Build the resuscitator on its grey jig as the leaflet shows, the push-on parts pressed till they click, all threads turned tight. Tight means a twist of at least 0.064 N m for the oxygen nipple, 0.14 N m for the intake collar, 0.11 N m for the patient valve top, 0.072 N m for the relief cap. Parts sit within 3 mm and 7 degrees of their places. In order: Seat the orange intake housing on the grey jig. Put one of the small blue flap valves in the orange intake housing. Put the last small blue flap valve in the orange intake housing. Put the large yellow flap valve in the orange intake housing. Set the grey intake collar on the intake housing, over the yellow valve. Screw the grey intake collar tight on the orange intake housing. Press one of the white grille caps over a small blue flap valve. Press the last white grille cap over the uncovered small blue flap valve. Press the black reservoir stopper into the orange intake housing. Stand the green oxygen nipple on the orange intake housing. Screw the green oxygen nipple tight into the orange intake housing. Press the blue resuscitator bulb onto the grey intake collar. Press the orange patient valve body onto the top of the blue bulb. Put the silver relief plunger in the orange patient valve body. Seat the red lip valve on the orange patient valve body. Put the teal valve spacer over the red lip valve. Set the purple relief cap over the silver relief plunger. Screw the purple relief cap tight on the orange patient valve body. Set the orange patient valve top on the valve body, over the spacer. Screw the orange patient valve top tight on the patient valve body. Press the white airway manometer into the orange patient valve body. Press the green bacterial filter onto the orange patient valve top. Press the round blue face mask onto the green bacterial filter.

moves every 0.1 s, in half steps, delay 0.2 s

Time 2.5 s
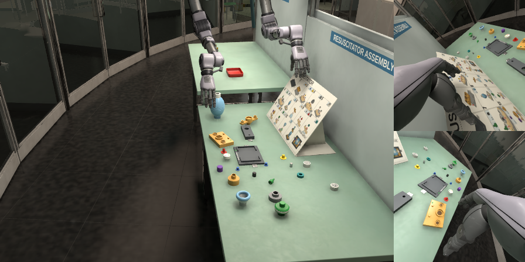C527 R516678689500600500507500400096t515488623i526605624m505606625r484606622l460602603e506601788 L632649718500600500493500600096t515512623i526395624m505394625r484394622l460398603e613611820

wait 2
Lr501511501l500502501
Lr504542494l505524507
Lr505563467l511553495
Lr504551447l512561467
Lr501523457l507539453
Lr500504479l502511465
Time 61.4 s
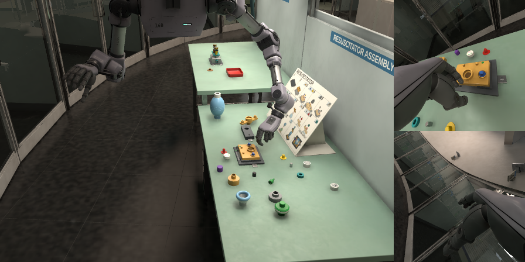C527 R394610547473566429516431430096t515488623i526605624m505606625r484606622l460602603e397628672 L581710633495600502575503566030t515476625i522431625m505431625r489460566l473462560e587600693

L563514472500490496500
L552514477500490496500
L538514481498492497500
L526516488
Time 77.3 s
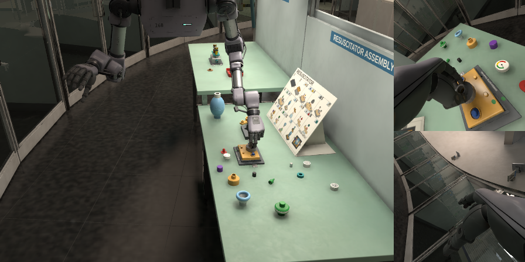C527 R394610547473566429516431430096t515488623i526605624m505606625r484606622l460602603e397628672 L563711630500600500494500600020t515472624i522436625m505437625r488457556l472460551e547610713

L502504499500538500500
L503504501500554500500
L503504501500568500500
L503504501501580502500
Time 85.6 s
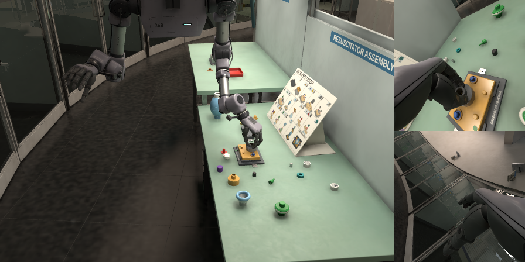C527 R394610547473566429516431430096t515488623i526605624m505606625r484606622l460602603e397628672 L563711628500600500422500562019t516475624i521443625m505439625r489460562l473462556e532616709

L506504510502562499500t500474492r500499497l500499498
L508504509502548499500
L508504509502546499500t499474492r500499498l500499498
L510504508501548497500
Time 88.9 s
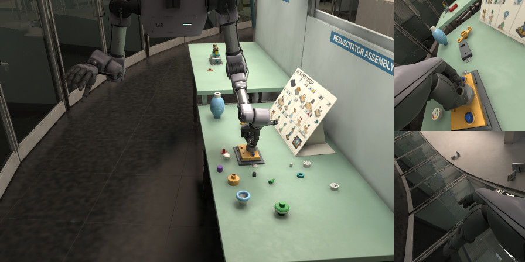C527 R394611548473566429516431430096t515488623i526605624m505606625r484606622l460602603e397628672 L564711631500600501528501404022t516475624i522440626m505436626r488458556l472460551e546630673

L498504497497472499500t500506500i501493500m500494500r500501502l500501502
L496504498497442499500t499506500i501487499m500492499r500501505l500501504
L496504498498412501500t499503500i501485499m500492499r500501505l500501504
L498504501498398501500t499499501i501487500m500494500r500501506l500501505
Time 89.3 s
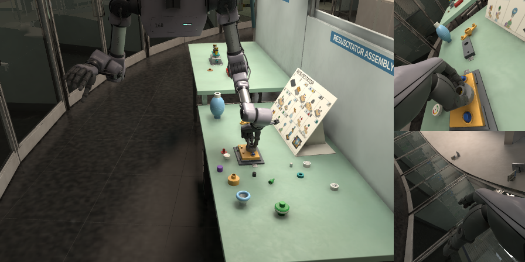C527 R394610547473566429516431430096t515488623i526605624m505606625r484606622l460602603e397628672 L564711630500600500539500408026t516477624i522438626m505433625r488458556l472460551e549629674

L497502502501394502500t499497501i501490500r500501505l500501504
L495502503499394503500r500501504l500501504
L496502500498396501500i500499500
L497502499498394501500t500496499i500500501m500497501r500500501
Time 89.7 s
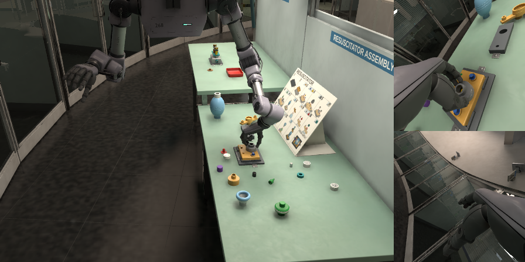C527 R394610547473566429516431430096t515488623i526605624m505606625r484606622l460602603e397628672 L564711630501600501590500456039t515479624i523425625m505427624r489460563l473462557e565622681

L499502498498394501500t501487497i500506500m500503500r500500499l500500499
L499502498497396499500t502478494i499510499m500508498r500500497l500500497
L498502497499396498500t502475492i499512498m500511497
L498502497500402500500m500510498r500500497l500500497
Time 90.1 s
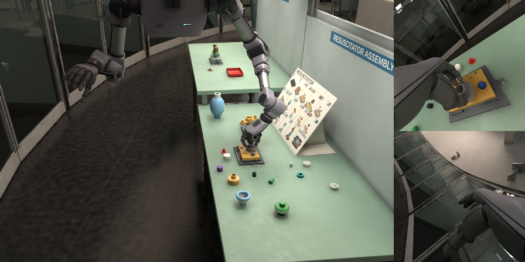C527 R394610547473566429516431430096t515488623i526605624m505606625r484606622l460602603e397628672 L564711630500600501595500532036t515476624i523423625m505427624r489460565l473462559e575611694

L498502494497404499500t503480494i499508499m500504499r500500497l500500498
L498502494496416498500t503484495i500506499m500502500l500500498
L500502493498428497500t502488497i500504499m500500501r500500497l500500498
L502502492499436498500t502493498i500502500m500498501r500499497l500499498
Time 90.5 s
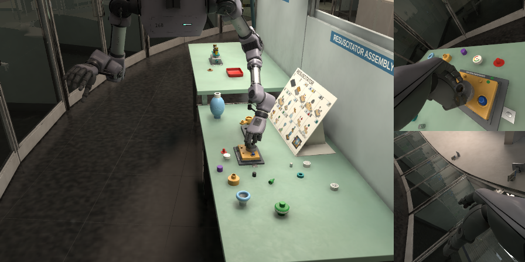C527 R394611548473566429516431430096t515488623i526605624m505606625r484606622l460602603e397628672 L564711631499600501547499588030t514474624i523425625m505432623r489460561l473462556e567607707

L500502493499440498500t501496499i500500501m500496501l500499498
L498502494499450498500t501498500i500498501m500495501
L498502494499454498500t501499500m500495501r500499500l500499499
L497502495499454498500t501498500i500499500m500499501r500499501l500499501
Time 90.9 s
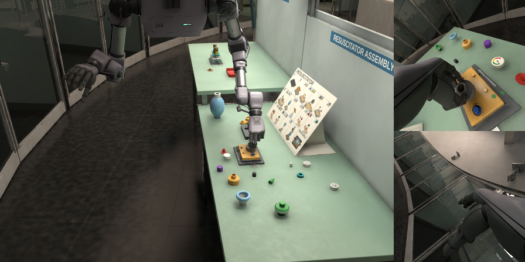C527 R394611548473566429516431430096t515488623i526605624m505606625r484606622l460602603e397628672 L564711630500600501499499600029t514474624i523427625m505432624r488459558l473462553e550610713

L495504496499456498500t501496500i500501500r500500502l500500502
L495504496497456499500t502492499i500504500m500503500l500500501
L498504497497446499500r500500499l500500499
L500504496500424500500t503494499i500501500
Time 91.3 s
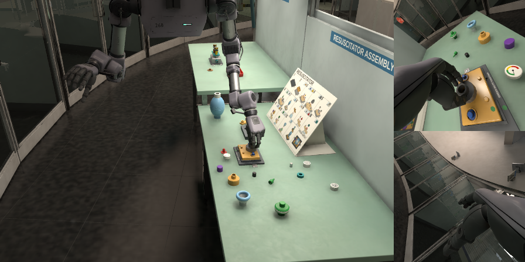C527 R394611548473566429516431430096t515488623i526605624m505606625r484606622l460602603e397628672 L564711630500600501466499594032t513474624i523426625m505429624r488458559l473461553e543612713

L499504491499406498500t503505501i500501500m500498501r500501506l500501505
L500504493498398497500t503506501r500501506l500501505
L501504494498394497500t504506501r500501506l500501505
L499506498499396498500r500500503l500501503
